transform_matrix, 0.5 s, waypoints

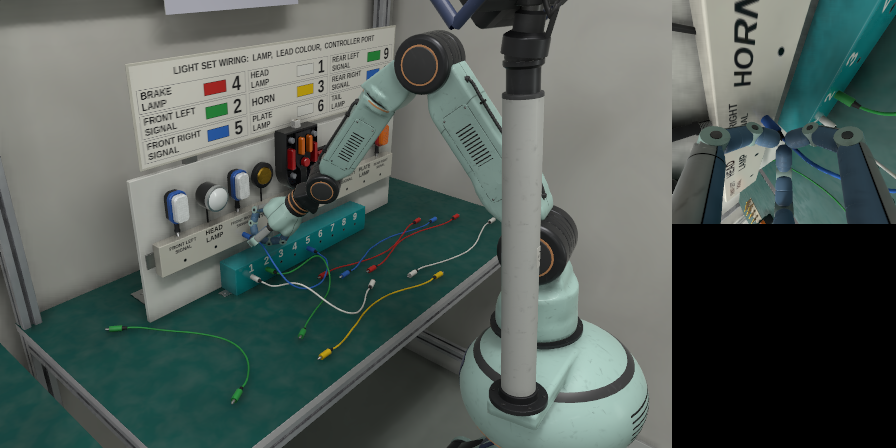R 589 104 135, 68 21 -71, -73 27 -63, 8, tips 0 -14 131, 10 5 131, -10 6 131. Base. Camera -292 937 774, 54 -71 -44, -79 -62 2
matrix: -0.059 -0.732 0.679 0.589 -0.942 0.266 0.205 0.104 -0.331 -0.627 -0.705 0.135; gripper: 0.008; thumb: 0.000 -0.014 0.131; index: 0.010 0.005 0.131; middle: -0.010 0.006 0.131
base: 0.000 0.000 0.000

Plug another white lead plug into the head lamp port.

matrix: -0.121 -0.749 0.651 0.526 -0.932 0.311 0.185 0.086 -0.341 -0.585 -0.736 0.168; gripper: 0.025; thumb: 0.000 -0.020 0.132; index: 0.019 0.011 0.133; middle: -0.018 0.010 0.132
